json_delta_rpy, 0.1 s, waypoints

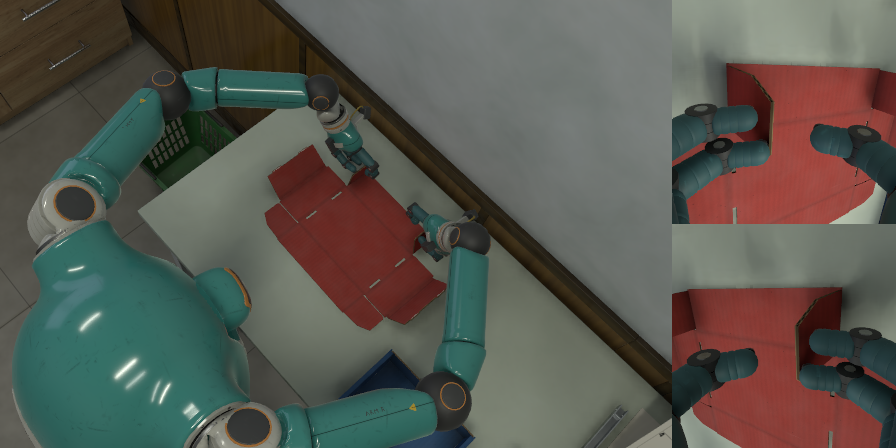R 593 -90 70, 13 50 -86, 1 -86 -50, 28, tips 0 -25 129, 12 23 131, -12 17 128. L 592 93 71, 14 -49 -86, 2 -87 50, 28, tips 0 25 130, 12 -24 130, -12 -16 128. Base. Camera 27 -365 1401, 30 27 -91, 76 -65 5

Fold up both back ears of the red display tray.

{"right": {"position": {"x": 2.2, "y": 17.9, "z": -10.0}, "rotation": {"roll": -0.5, "pitch": 0.1, "yaw": 0.0}, "grip": 0.23, "thumb": {"thumb_x": 0.0, "thumb_y": 1.0, "thumb_z": 0.0}, "index": {"index_x": 0.0, "index_y": -1.0, "index_z": 0.0}, "middle": {"middle_x": 0.0, "middle_y": 3.6, "middle_z": 3.4}}, "left": {"position": {"x": -2.2, "y": -17.9, "z": -10.0}, "rotation": {"roll": 0.5, "pitch": 0.0, "yaw": 0.1}, "grip": 0.24, "thumb": {"thumb_x": 0.0, "thumb_y": -1.0, "thumb_z": 0.0}, "index": {"index_x": 0.0, "index_y": 1.0, "index_z": 0.0}, "middle": {"middle_x": 0.0, "middle_y": -6.3, "middle_z": 3.1}}}
